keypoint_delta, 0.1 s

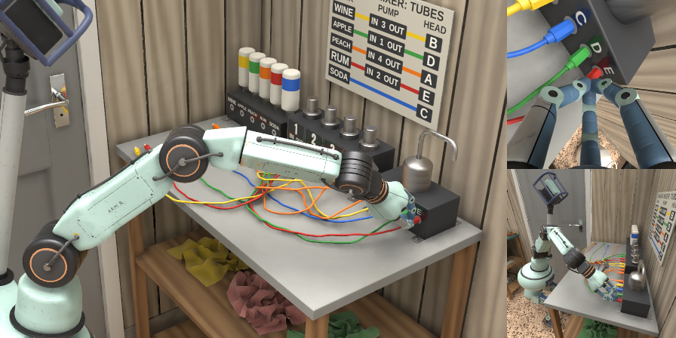R 367 911 1451, 60 68 42, 78 -37 -51, 0, tips 0 -8 149, 4 3 148, -8 1 150. Base. Camera 975, 1 48 88, 100 -1 0

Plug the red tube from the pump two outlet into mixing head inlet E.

R499501500499498502499498502t500512494i488493492m516494492
